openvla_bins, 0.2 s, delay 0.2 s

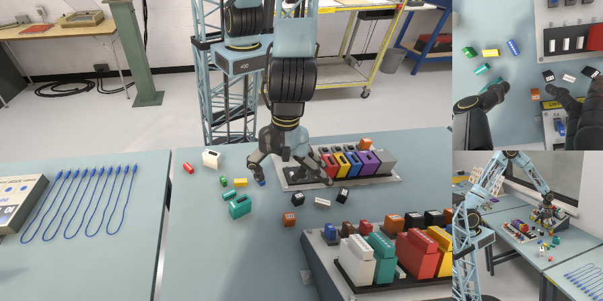R 141 69 613, 7 73 68, 100 -1 -10, 71, tips 0 -48 175, 30 123 159, 0 46 178, -30 123 158. Camera 585, -3 -73 -68

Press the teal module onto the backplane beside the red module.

104 138 124 127 104 106 119 128 128 128 128 128 128 128 128 128 128 128 128
